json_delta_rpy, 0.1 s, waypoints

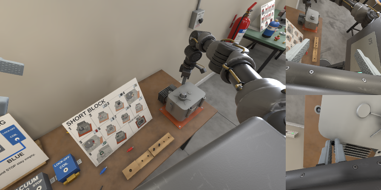R 565 -570 169, 0 1 -100, -61 79 1, 9. L 331 68 664, -13 -81 -56, -97 -3 26, 110. Base. Camera 118 -36 804, 57 -30 -77, -47 -88 0

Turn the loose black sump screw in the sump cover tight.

{"right": {"position": {"x": -1.1, "y": -0.3, "z": -1.2}, "rotation": {"roll": 0.0, "pitch": 0.0, "yaw": -30.0}, "grip": 0.00}, "left": {"position": {"x": 0.4, "y": -0.1, "z": -0.1}}}
